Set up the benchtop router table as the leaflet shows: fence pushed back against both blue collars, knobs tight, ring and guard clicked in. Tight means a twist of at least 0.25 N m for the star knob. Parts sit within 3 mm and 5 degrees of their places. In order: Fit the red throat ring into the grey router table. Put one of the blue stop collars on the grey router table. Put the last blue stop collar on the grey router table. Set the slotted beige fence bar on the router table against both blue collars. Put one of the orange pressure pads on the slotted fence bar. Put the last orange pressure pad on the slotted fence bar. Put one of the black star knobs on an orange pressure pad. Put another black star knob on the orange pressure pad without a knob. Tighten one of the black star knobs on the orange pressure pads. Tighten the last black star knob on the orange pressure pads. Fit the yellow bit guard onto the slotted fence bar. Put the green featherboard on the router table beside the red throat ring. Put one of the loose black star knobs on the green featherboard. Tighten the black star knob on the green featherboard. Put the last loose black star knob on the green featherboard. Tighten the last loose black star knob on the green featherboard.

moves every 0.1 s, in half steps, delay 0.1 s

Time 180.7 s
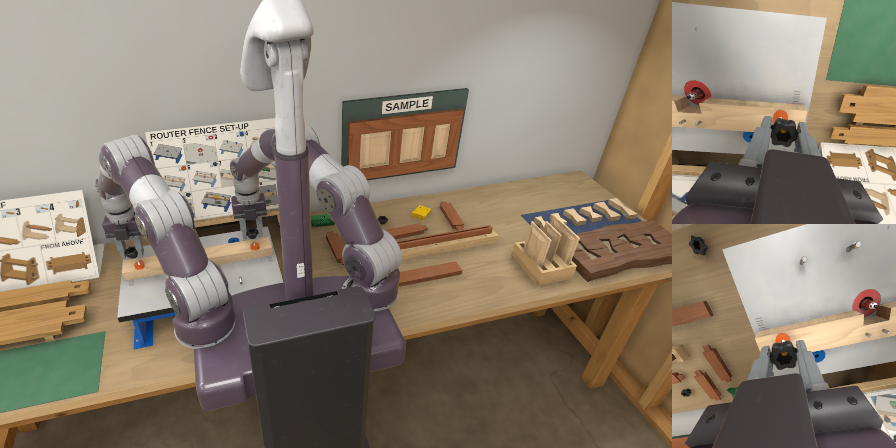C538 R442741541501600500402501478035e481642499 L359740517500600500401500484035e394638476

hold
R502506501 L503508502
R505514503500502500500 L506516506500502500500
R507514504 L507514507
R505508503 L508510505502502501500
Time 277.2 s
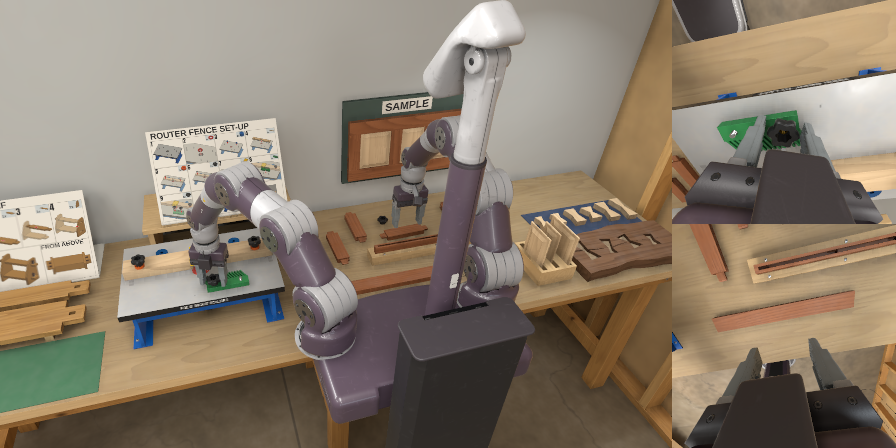C538 R560741556500600500597500526068e573638504 L417756506500600500400500508050e452650469

L503498499500500500476
hold
hold
hold
L503498499500508500500
L503498499500546500500
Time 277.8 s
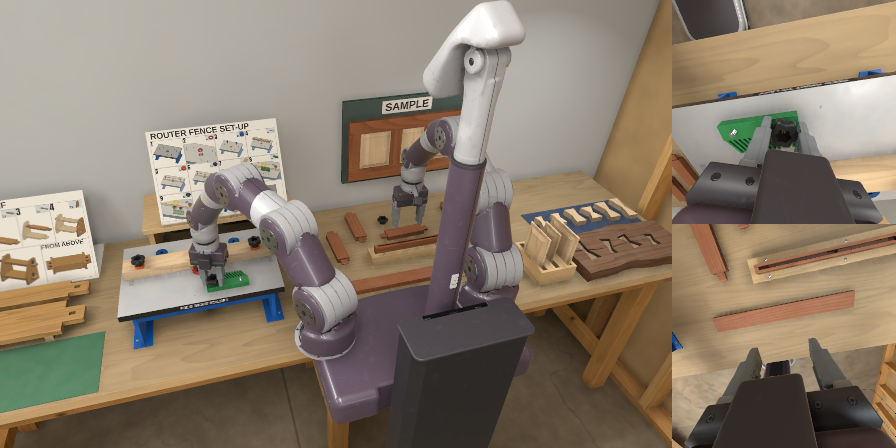C538 R560741556500600500597500526068e573638504 L417756506500600500400500507035e452650469

L503498499500586500500
L503498499500602500500
L503498499500606500500
L504498498500606500500
L504496498500606500500
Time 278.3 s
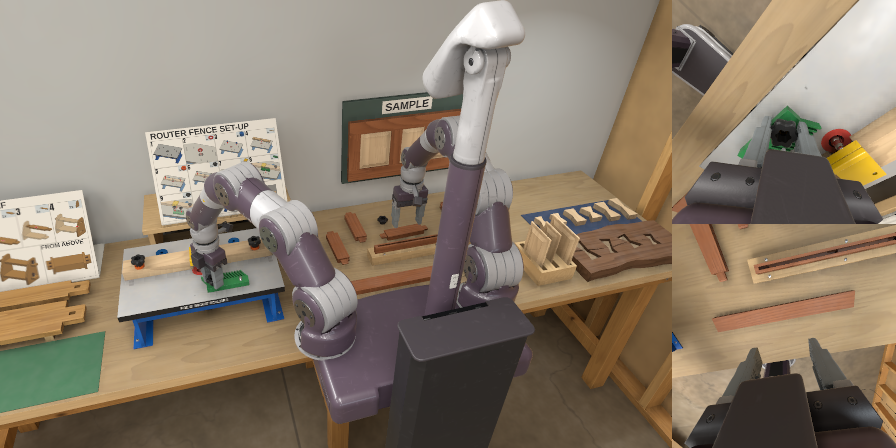C538 R560741556500600500597500526068e573638504 L417756506500600500431500572035e451650469

L504496498500606500500
L504496498499606502500
L504496498499606502500
L504496498499606502500
L505496496499606502500
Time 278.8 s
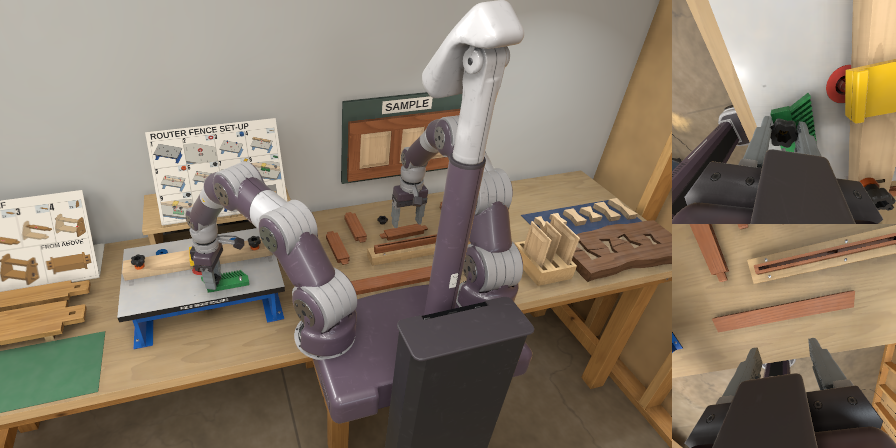C538 R560741556500600500597500526068e573638504 L417756506501600500524500597035e451650469

L505496496499608502500
L503496495499608502500
L503496495499606502500
L503496495499606502500
L503496495499606502500
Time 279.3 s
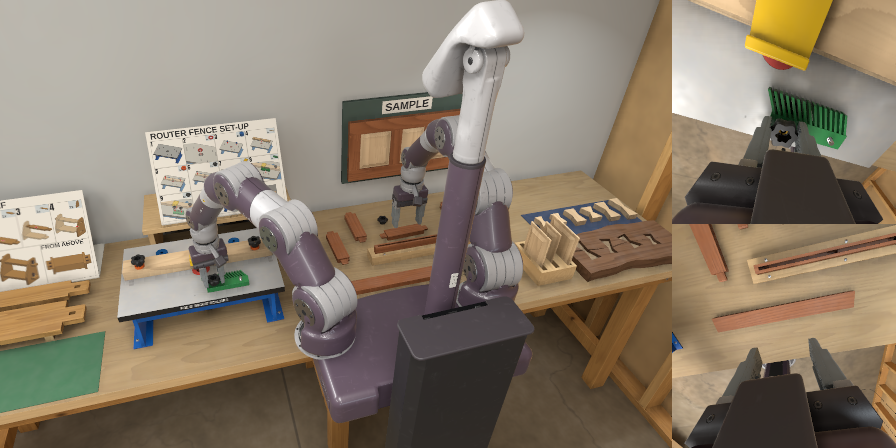C538 R560741556500600500597500526068e573638504 L417756506501600500595499532035e451650469

L503496495499606502500
L502496494499606502500
L500496496499606502500
L500496496499606502500
L500496496499606502500
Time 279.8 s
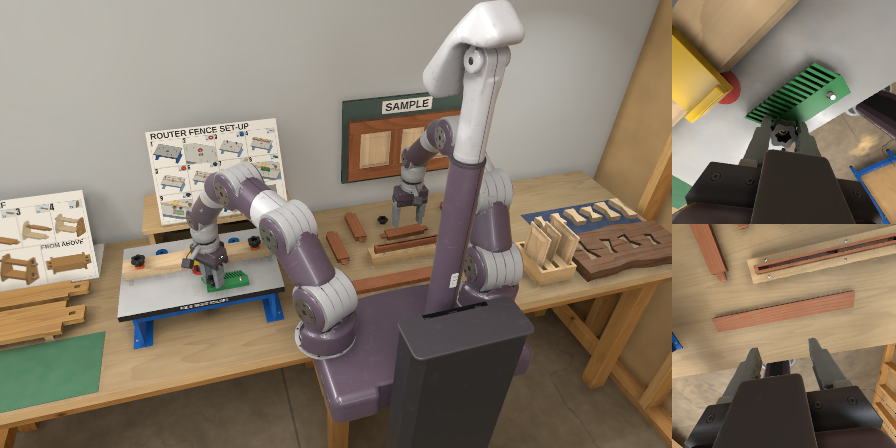C538 R560741556500600500597500526068e573638504 L417756506501600500578499437035e451650469

L500496496501606503500
L500496496501608503500
L500496496501608503500
L499496497501606503500
L499496497501598503500
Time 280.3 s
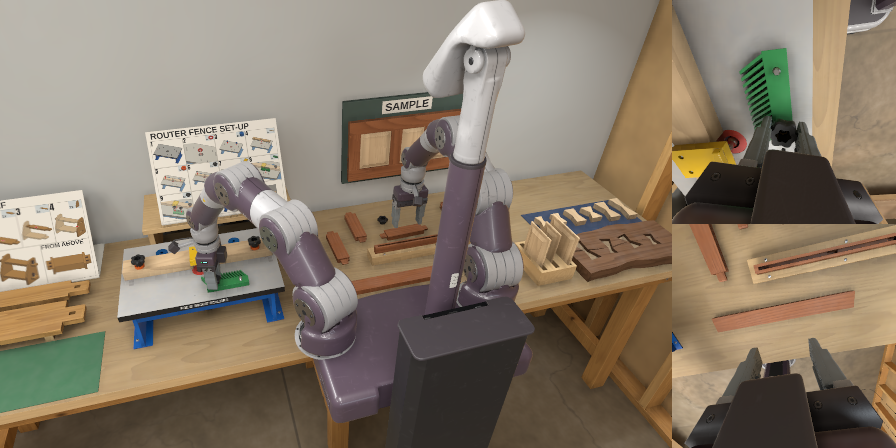C538 R560741556500600500597500526068e573638504 L417756506501600500488500401035e451650469

L499496497502562501500
L499496497502522501500
hold
hold
L499496497502500501515
